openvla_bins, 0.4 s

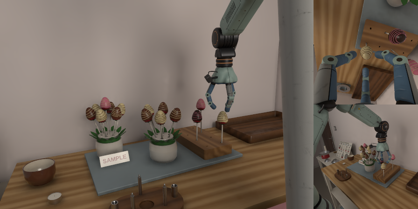R 253 6 895, 4 97 22, -15 -22 96, 51, tips 0 -33 146, 29 17 146, -29 17 146. Base. Camera 415, -5 -97 -22

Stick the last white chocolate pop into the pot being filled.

129 157 135 128 128 126 92 128 128 128 128 128 128 128 128 128 128 128 128
